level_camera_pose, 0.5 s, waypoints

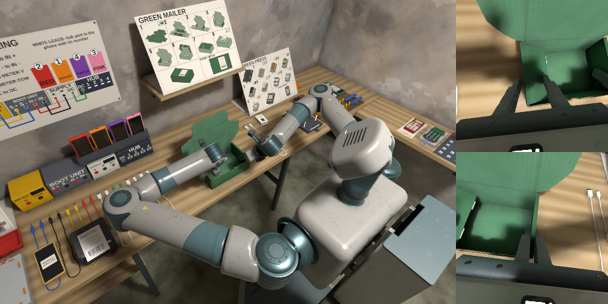R 90 915 864, -37 79 49, 80 0 61, 9. L -68 894 740, -13 90 42, 78 -17 60, 54. Base. Camera 951, 2 71 70, 100 -2 0
R523729466463579549580500561009 L483723435487590542578483560054 B500500500

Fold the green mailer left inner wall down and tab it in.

R523730466463579549580500561004 L480729434462579548579501561029
